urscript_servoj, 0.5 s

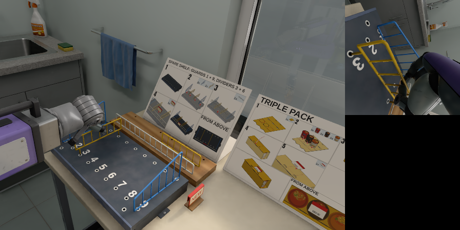R joints -21 86 30 41 -53 -107, 604 317 954, 56 13 -82, -19 98 2, 0, tips 18 40 104, 20 53 103, 7 33 70, -8 29 64, -17 31 57. Torso joints 657. Base. Camera 376 -385 1474, 51 68 -53, 82 -56 8
servoj([-0.3689, 1.5078, 0.030, 0.7153, -0.9291, -1.8615])
rq_move(255)
set_thumb([0.018, 0.040, 0.104])
set_index([0.020, 0.053, 0.103])
set_middle([0.007, 0.033, 0.070])
set_ring([-0.008, 0.029, 0.064])
set_little([-0.017, 0.031, 0.057])
set_torso([0.657])
set_base([0.000, 0.000, 0.0000])

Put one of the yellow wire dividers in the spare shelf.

servoj([-0.3709, 1.4971, 0.030, 0.7191, -0.9202, -1.8674])
set_thumb([0.019, 0.044, 0.101])
set_index([0.020, 0.049, 0.100])
set_middle([0.007, 0.032, 0.071])
set_ring([-0.009, 0.029, 0.062])
